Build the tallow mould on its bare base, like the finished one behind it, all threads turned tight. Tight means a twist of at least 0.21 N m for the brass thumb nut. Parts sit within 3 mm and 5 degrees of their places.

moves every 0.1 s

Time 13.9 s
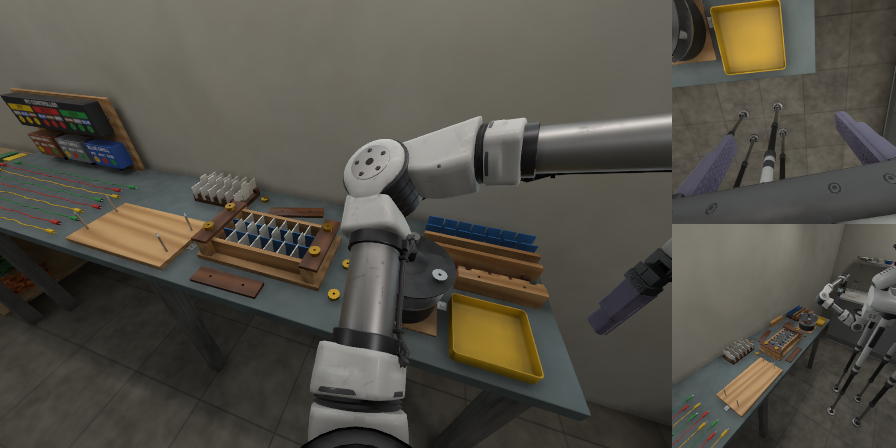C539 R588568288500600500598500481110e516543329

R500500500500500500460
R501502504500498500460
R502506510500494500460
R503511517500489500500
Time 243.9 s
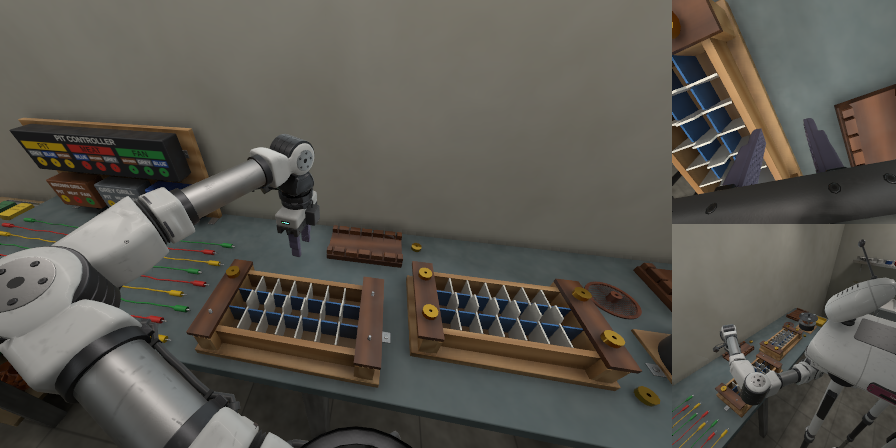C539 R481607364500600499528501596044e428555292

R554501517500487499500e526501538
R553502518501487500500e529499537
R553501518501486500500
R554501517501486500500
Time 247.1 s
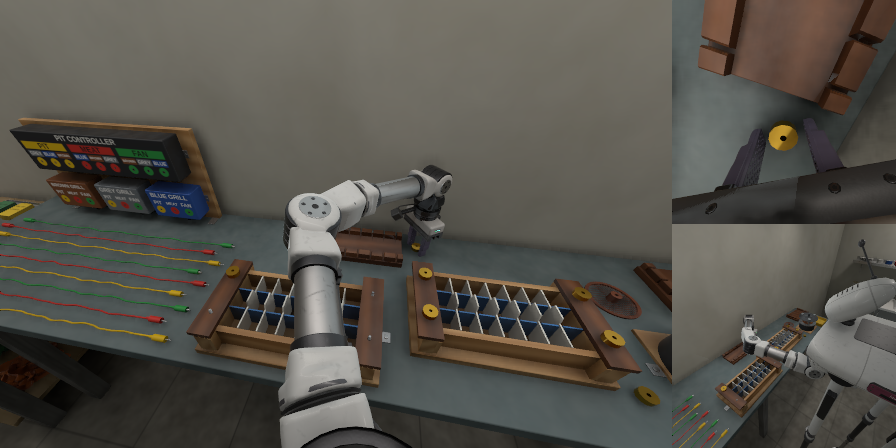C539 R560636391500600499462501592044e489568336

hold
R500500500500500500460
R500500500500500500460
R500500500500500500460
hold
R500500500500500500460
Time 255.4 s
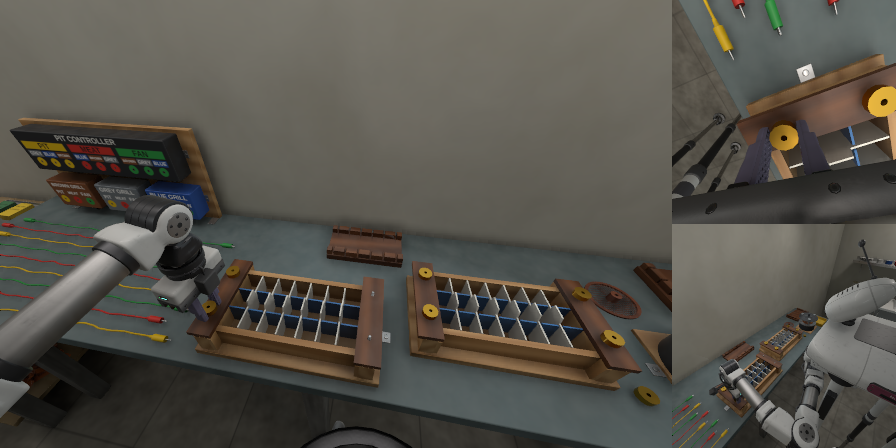C539 R435615326500600500540500592029e414569239

R500501500500556500500
R500501500499556500500
R500501501499555500500
R500500501500555500500
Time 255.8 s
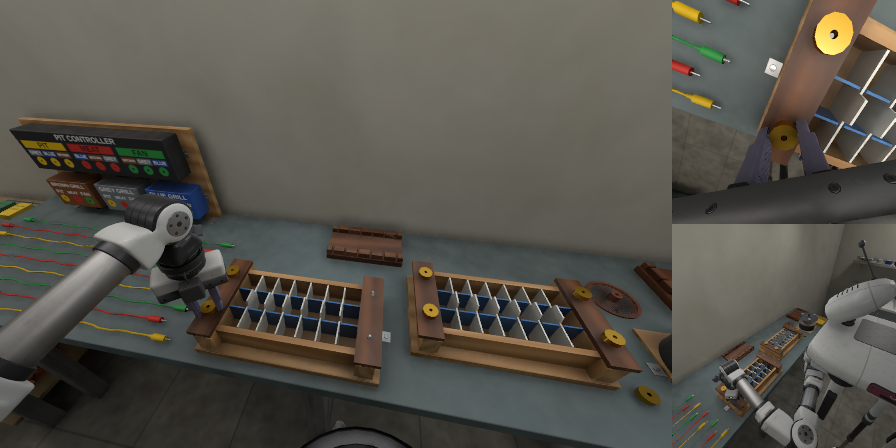C539 R435615326500600500593500536029e413572240

R500500501500552500500
R500500501500534500500
hold
hold
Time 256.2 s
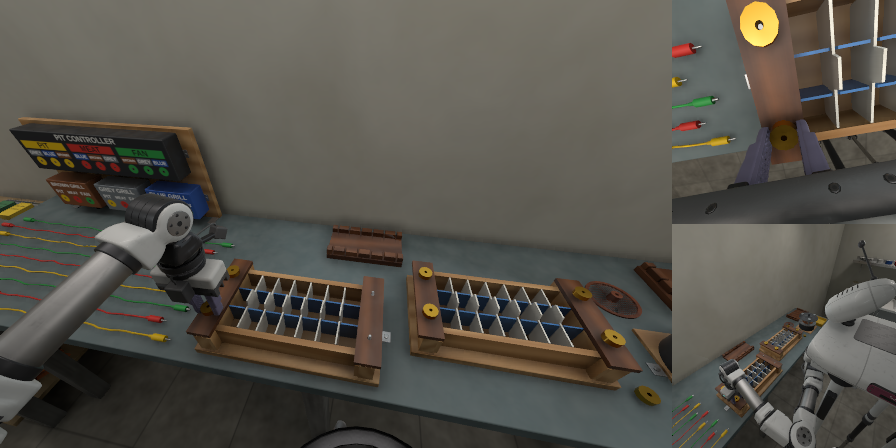C539 R435615326500600499599500487029e413574241

hold
R500501501500500500510
R500501501500500500508
hold
R500500500
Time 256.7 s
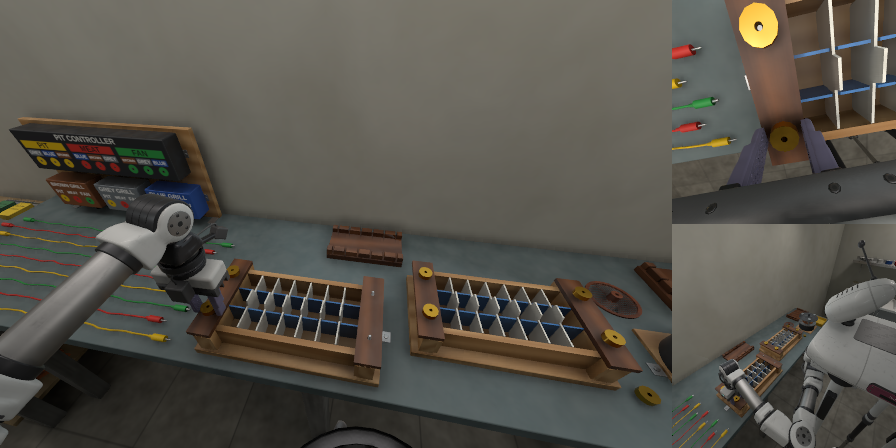C539 R435615326500600499599500486039e413575241

R500499500501487500500
R500499500501466500500
R500500500500449500500
R500500499500443500500
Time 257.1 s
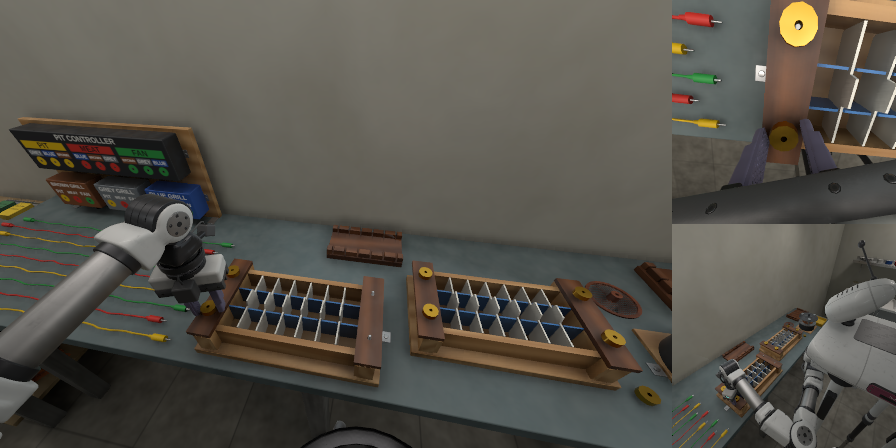C539 R435615326500600500596500528037e413573240

R500500500500443500500
R500500499500443500500
R500500500500443500500
R500500500500442500500
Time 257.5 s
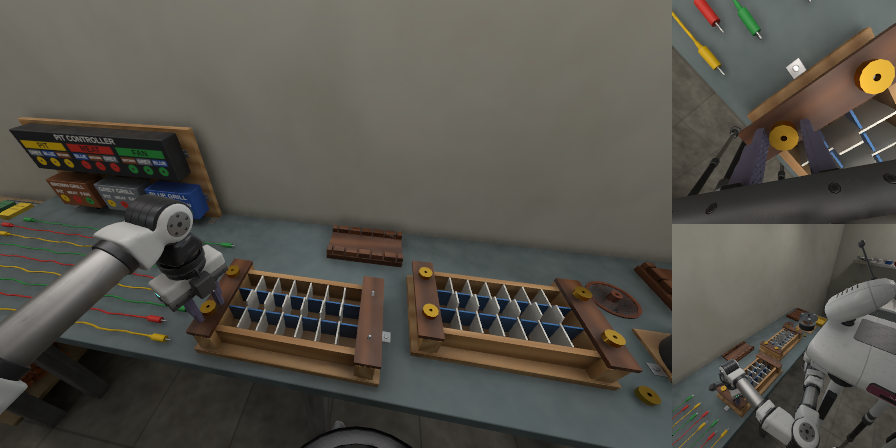C539 R435615326500600500545500589037e414568239

R500500500500442500500
R500500500500443500500
R500500500500443500500
R500500500501443500500
